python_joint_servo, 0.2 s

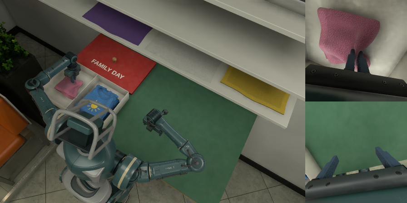R joints 105 53 -84 130 -77 95 -98, 343 -173 179, 9 3 -100, -8 -100 -3, 101. L joints 81 75 -85 79 89 -100 -85, 398 521 46, -25 1 -97, 97 1 -25, 8. Torso joints 313. Base. Camera -132 -388 1420, 44 22 -87, 53 -85 5
right.servo_j([1.824, 0.926, -1.470, 2.265, -1.343, 1.658, -1.703])
right.gripper.move(0.101)
left.servo_j([1.408, 1.302, -1.492, 1.377, 1.557, -1.739, -1.482])
left.gripper.move(0.008)
torso.move(0.313)
base.move(0.000, 0.000, 0.000)

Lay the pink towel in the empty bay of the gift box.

right.servo_j([1.824, 0.925, -1.470, 2.265, -1.343, 1.659, -1.703])
left.servo_j([1.397, 1.295, -1.493, 1.365, 1.558, -1.721, -1.488])
left.gripper.move(0.005)
